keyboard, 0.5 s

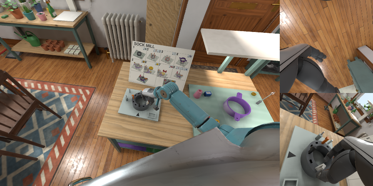R 46 633 395, 0 100 1, -72 -1 69, 16, tips 15 25 125, 15 69 125, 7 43 73. L -254 787 -476, 15 25 -96, 18 -96 -22, 96, tips 15 12 123, 21 -106 124, 4 -106 125. Base. Head -21 54. Camera 1505, 0 81 59, 100 0 0

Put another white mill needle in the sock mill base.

R> d25 r67 w2 e1 x1 middle 0 0 2
